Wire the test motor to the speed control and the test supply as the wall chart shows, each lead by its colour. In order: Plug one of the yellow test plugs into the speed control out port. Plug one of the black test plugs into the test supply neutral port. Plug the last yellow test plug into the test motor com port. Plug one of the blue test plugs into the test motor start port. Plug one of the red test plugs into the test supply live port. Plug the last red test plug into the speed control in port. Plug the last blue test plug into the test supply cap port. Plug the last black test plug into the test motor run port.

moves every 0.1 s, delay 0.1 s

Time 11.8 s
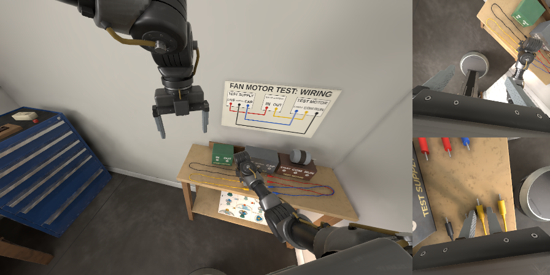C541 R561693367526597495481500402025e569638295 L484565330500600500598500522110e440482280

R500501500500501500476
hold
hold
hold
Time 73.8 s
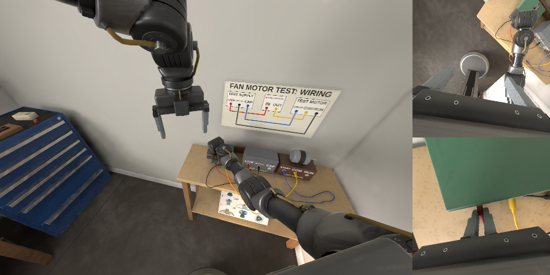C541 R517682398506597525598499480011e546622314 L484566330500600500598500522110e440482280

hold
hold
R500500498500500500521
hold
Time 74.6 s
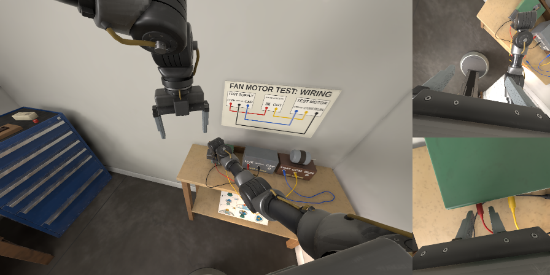C541 R517682398506596526598500480032e546623313 L484566330500600500598500522110e440482280

R500498498500498500500
R505489488500491500500
R513481476500483500500
R532484468500479500500
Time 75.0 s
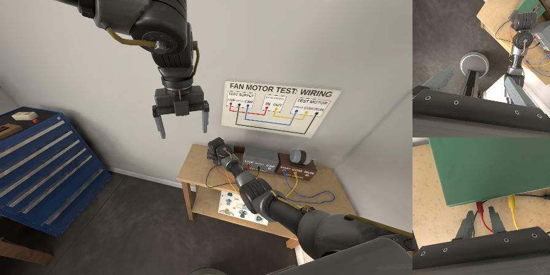C541 R518679395504596526599500488032e550629308 L484566330500600500598500522110e440482279

R550493466500478500496
R561501467499478499500
R562503468499480498500
R562503468499481497506
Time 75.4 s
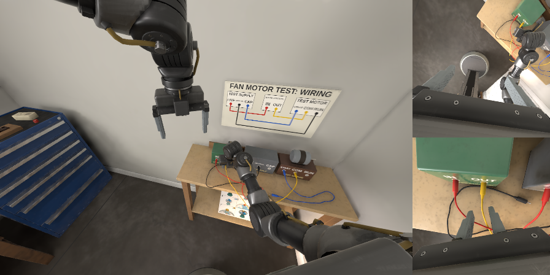C541 R534676384496596527599500515032e554638296 L484565330500600500598500522110e440482280

R563502468499481495500
R562503468499481494500
R561504468499481494500e493504489
R560504468500481494500e492502493
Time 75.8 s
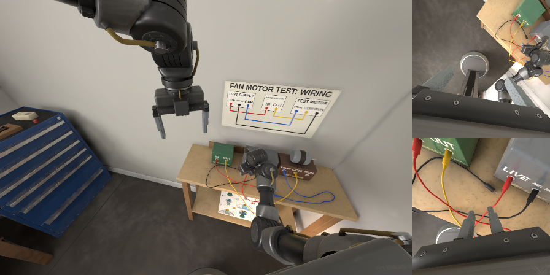C541 R559677371494597525591495541028e553643285 L484566330500600500598500522110e440482280

R559504469501482494500e492499498
R557506469498483498500e495494511
R553508470494483502500e500489524
R548510472494483507500e507487531
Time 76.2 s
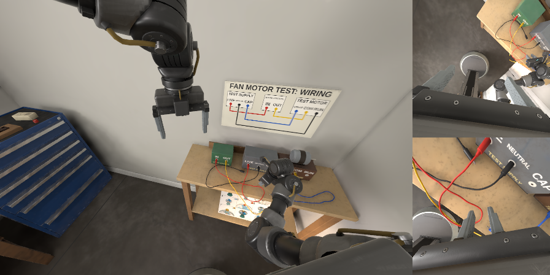C541 R586680357492597522575491565028e549641288 L484566330500600500597500522110e440482280

R541511476497484509500e514488529
R524507486500490507500e511492518
Re506496506
hold
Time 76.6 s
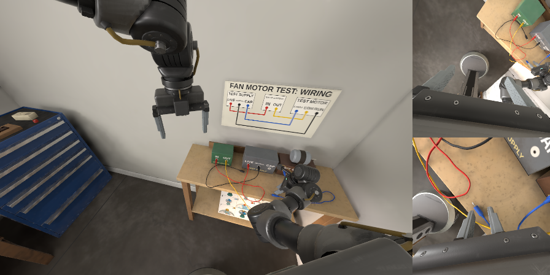C541 R599683348479596517563500578028e553637296 L484565330500600500598500522110e439482279

hold
hold
hold
R500503499500493500500
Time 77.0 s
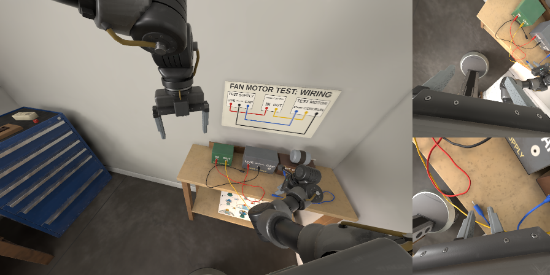C541 R600683349480596517563500578028e554638296 L484566330500600500598500522110e440482280

R499505497500485500500
R498505496500481500500
R498504496500481500500
R499504497500481500500
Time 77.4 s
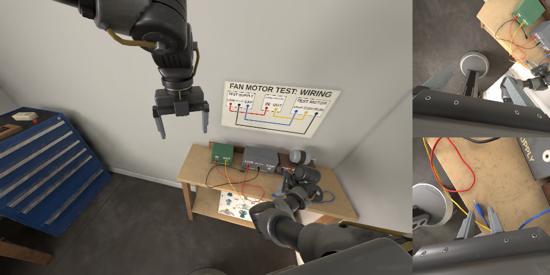C541 R599685347477596512546500589028e555637297 L484566330500600500598500522110e440482280

R499506497500482500500
R500511497500488500500
R500516498
R500516500
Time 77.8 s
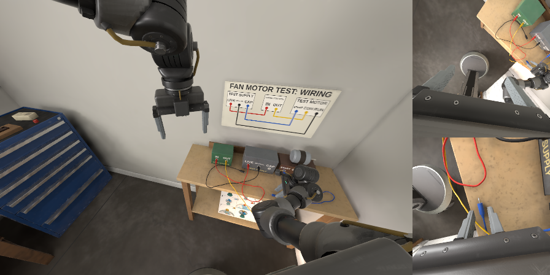C541 R599688346475596507527500596028e557637297 L484566330500600500598500522110e440482280

R500513501
R500508500
hold
hold
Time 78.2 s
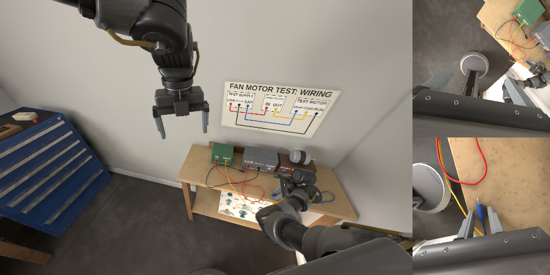C541 R599693346475596507527500596028e560639294 L484566330500600500598500522110e440482280

R499500500500500500472
hold
R500499500
hold
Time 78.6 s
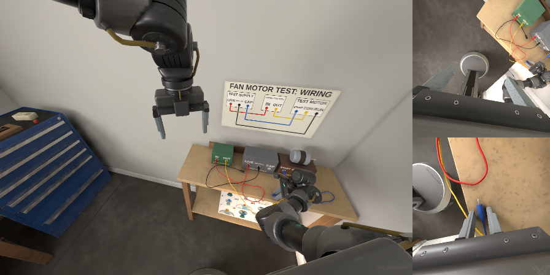C541 R599693346475596507527500596012e560639294 L484566330500600500598500522110e440482280

hold
R500500500
hold
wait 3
R500483506500507500500
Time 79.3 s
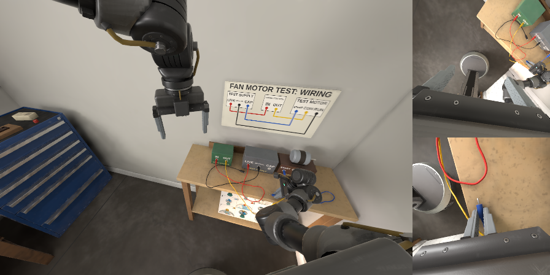C541 R599693346475596507527500596012e560639294 L484566330500600500598500522110e440482280

R500467512500515500500
R498464518500523500500
R497475520500529500500
R498487521500532500500
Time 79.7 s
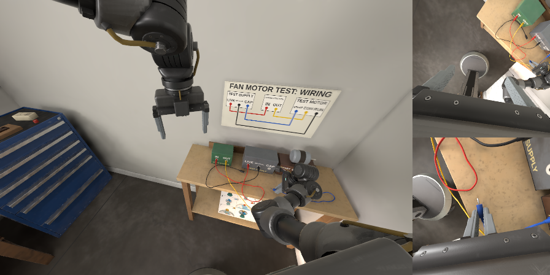C541 R599683351476596512544500590012e556637298 L484566330500600500598500522110e440482280

R499495520500533500500
R500499519501532500500
R500501519502533500500
R500501519502533500500
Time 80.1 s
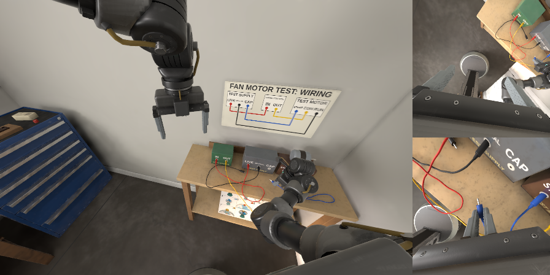C541 R598680360486596522583500556012e557640293 L484566330500600500598500522110e439482280

R499500518500533500500
R499500518500533501500
R499501517500532501500
R498504516500532500500
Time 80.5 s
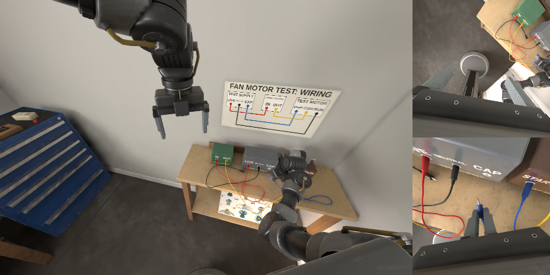C541 R598680367496596526598499518012e564642288 L484566330500600500598500522110e440482280

R498505515500531500500
R499505514501522500500
R501502514501512500500
R501500509
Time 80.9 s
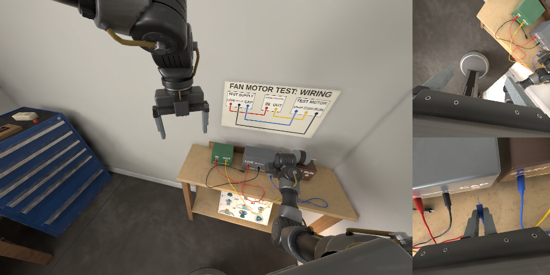C541 R598682374507596526597499476012e574642287 L484566330500600500598500522110e440482280

hold
hold
hold
hold
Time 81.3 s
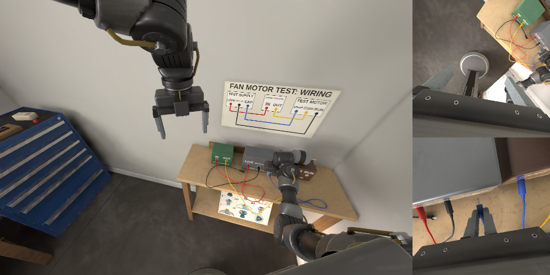C541 R598682375507596526597500474012e574642287 L484566330500600500598500522110e440482280

hold
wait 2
R500500503
R501500506
R502500507
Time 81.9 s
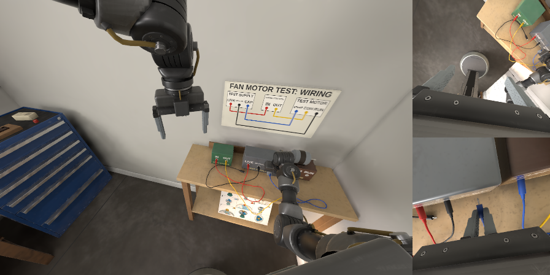C541 R598682376507596526597500474012e574642288 L484566330500600500598500522110e440482280

R502500506
R502499507
R502499509
R502499511
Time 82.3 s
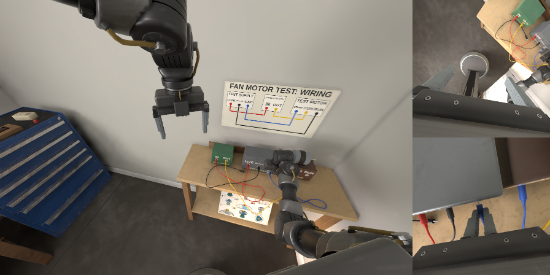C541 R599682379507597525597500474012e576640291 L484566330500600500598500522110e440482280

R503499512
R502499510
R502499507
R500499502
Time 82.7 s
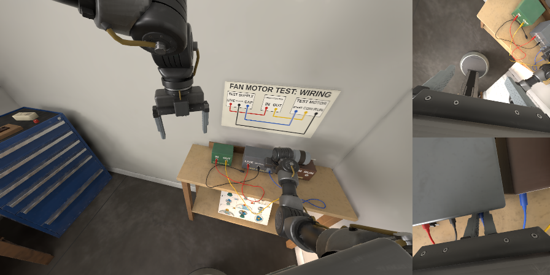C541 R599682382507597524597499474012e577638294 L484566330500600500598500522110e440483280

R500499500
R499499498
R498499497
hold
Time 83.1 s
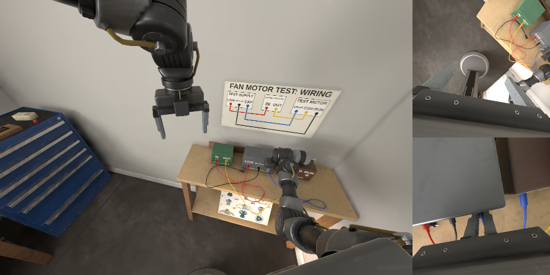C541 R599682380507596526597500474012e576639291 L484566330500600500598500522110e439482279

hold
R498498497499500500521
hold
hold
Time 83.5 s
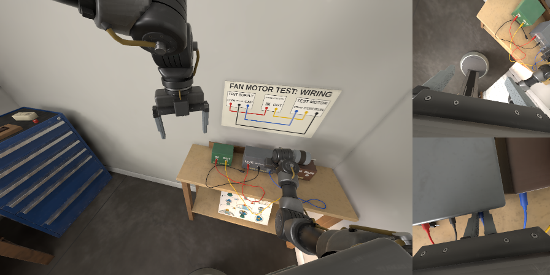C541 R599682380508596526596499474014e576639291 L484566330500600500598500522110e439482279

hold
hold
hold
R500498498500501501500
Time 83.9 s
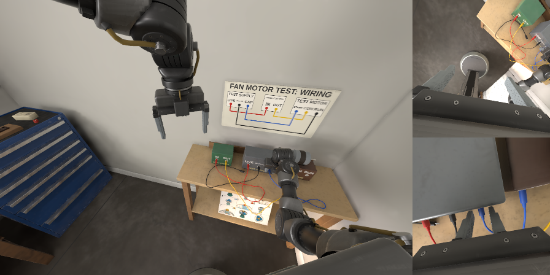C541 R599682380508596525596499474033e576639292 L484566330500600500598500522110e440482280

R497486488501508500500
R493476478501516500500
R486480479500523501500
R479491488500528502500
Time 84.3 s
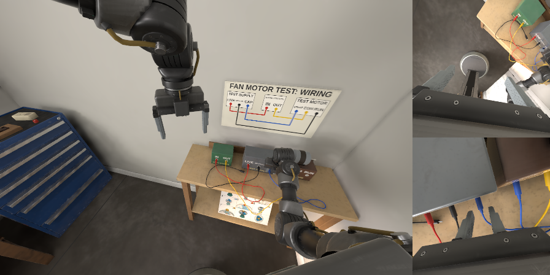C541 R597676374511596525592500460033e575642287 L484566330500600500598500522110e440482280

R472498498500531502500
R468501504501531501500
R467500507501530501500
R466499507502530502500
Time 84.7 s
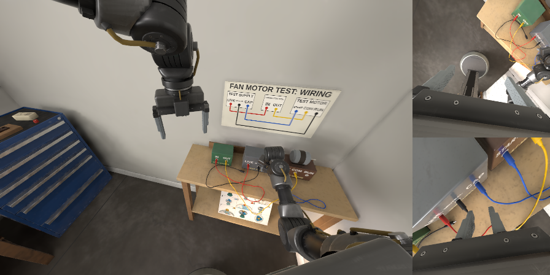C541 R587675373518596520570502429033e579641287 L484566330500600500598500522110e440482280

R466497508502531502500
R465499507502531501500
R464500507502531501500
R465500507502530501500
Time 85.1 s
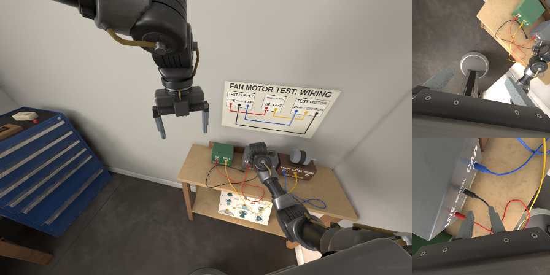C541 R572674377524596513528505404033e577636298 L484566330500600500598500522110e440482280

R466499510502530501500
R469502515502528501500
R482516520501517500500
R494529522501507500500
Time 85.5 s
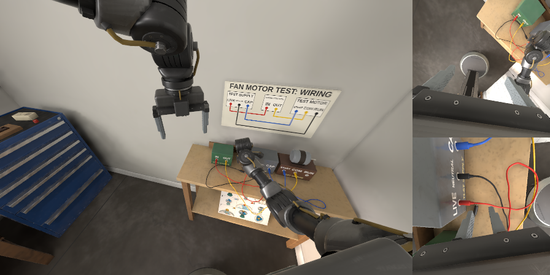C541 R560675381527596505492508401033e570631306 L484566330500600500598500522110e440482280

R501525514
R502510506
R501501501
hold
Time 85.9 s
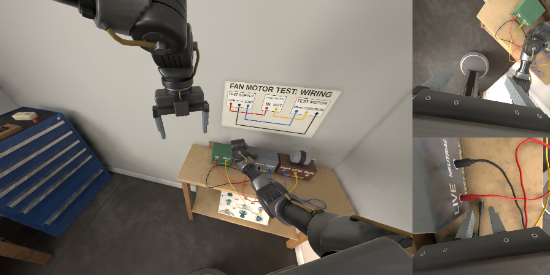C541 R558683386527596504485508401033e563628310 L484566330500600500598500522110e440482279

R500502499500499500500
R501512501e499502499
R501523502e496501499
R501522501499500500500
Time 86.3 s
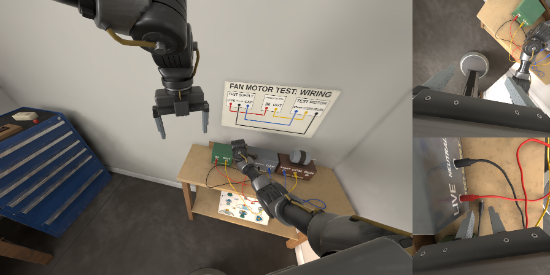C541 R559685387527596505486509401033e563628310 L484566330500600500598500522110e440482280

R500513500498500501500
R500508500498500501500
R499507500498500501500
R500505500498500500500
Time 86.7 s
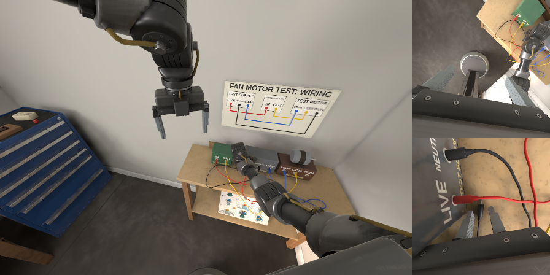C541 R559692387527596502486506401033e560627311 L484566330500600500598500522110e440482280

R500501500
hold
R500500500500500500468
hold
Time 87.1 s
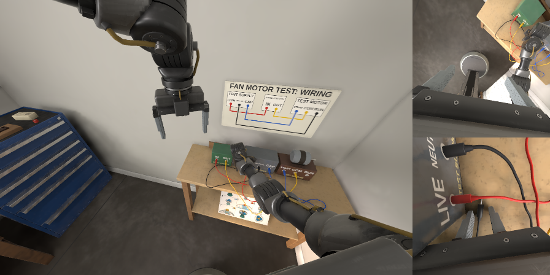C541 R559693387527596500486504401033e559626312 L484566330500600500598500522110e440482280

R500499500
hold
hold
hold
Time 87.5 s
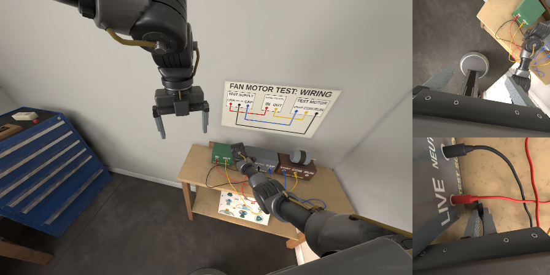C541 R559693387527596500486504401012e559626313 L484566330500600500598500522110e440482280

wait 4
R491488500
R484474500
R483457495499500500500
R492451488497499500500
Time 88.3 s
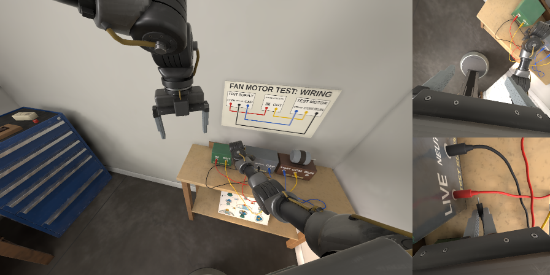C541 R555688387526596501486505401012e559626312 L484566330500600500598500522110e439482280

R515466480496492500500
R539488474496485500500
R557501475497480500500
R562501480498479500500
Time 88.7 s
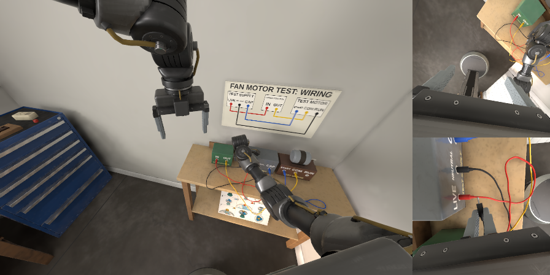C541 R563675379526596501500501400012e573632304 L484566330500600500598500522110e440482280

R564500482499478499500
R563500482500477499500
R562499482500477499500
R562499482500478500500
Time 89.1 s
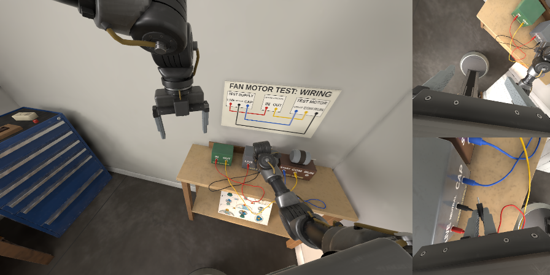C541 R586675373525596507528500404012e583637293 L484566330500600500598500522110e440482280

R562500482500478500500
R562501483500478499500
R560501484500478499500
R558501485500478499500
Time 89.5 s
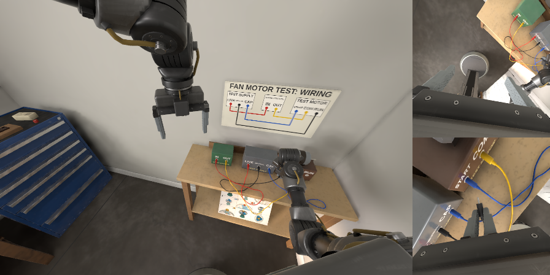C541 R614675365521596516560500420012e586641282 L484566330500600500598500522110e439482280

R555502485500479499500
R553504486500479499500
R548506489500478500500
R542509494500477500500
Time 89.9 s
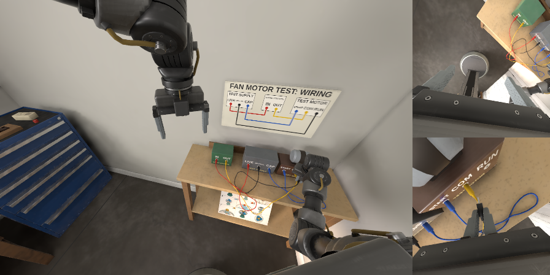C541 R637676358516596522581500442012e587640285 L484566330500600500598500522110e440482280

R533513501500476500500
R524515507500477499500
R514511511500484499500
R508504512500492500500
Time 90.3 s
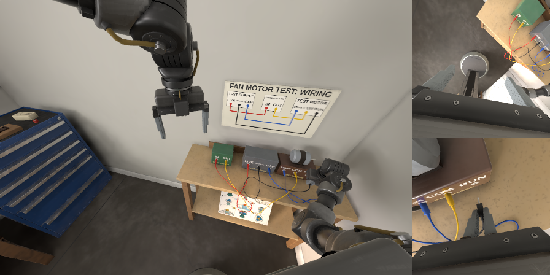C541 R650681359508596525596500471012e593635290 L484566330500600500598500522110e440482280

R503500507500498500500
hold
hold
hold
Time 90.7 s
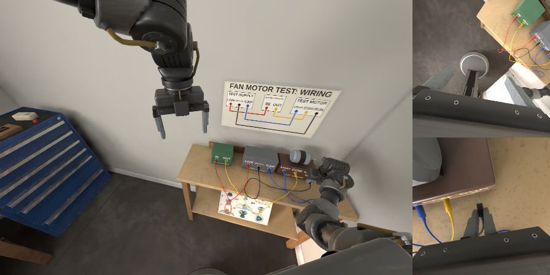C541 R651682362507596526597500474012e595634291 L484566330500600500598500522110e440482280

hold
hold
hold
hold
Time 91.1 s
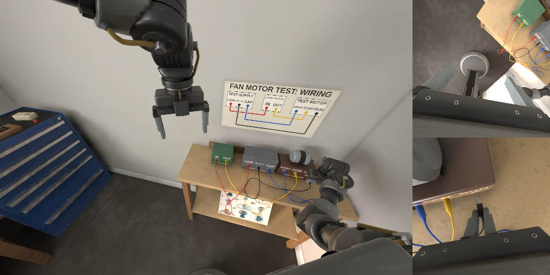C541 R651682362507596526597500474012e595634291 L484566330500600500598500522110e440482280

hold
hold
R500500504
R501500508499500500500
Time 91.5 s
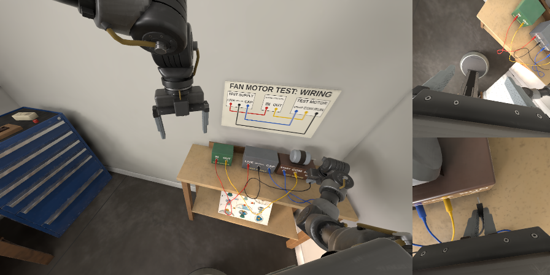C541 R651682362507596526597500474012e595634291 L484566330500600500598500522110e440482280

R502499509
R502499508
R502500508
R503499509
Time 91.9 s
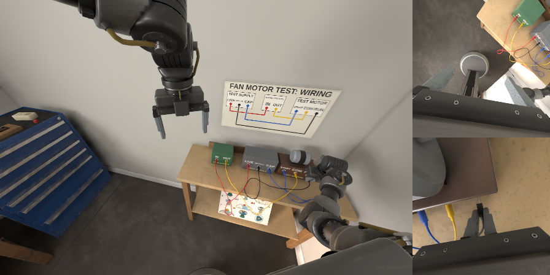C541 R652682365507597525597500474012e598631294 L484566330500600500598500522110e440482280

R503499511
R504499512
hold
hold
